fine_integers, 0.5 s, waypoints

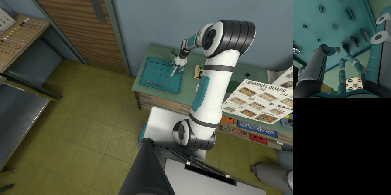R 621 99 78, 0 0 -100, 1 -100 0, 26, tips 0 -21 147, 113 -37 129, 12 17 147, -12 17 147, -112 -37 129. Base. Camera -5 203 818, 35 10 -93, 28 -96 0
62084,9852,7792,-31390,-105,28,2589,0,-2117,14662,11269,-3687,12927,1246,1677,14652,-1207,1692,14668,-11227,-3658,12947,0,0,0

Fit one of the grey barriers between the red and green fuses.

62777,9827,4312,-31389,-104,19,2583,0,-2124,14662,11285,-3697,12912,1191,1661,14662,-1241,1719,14707,-11282,-3612,12913,3,6,-2
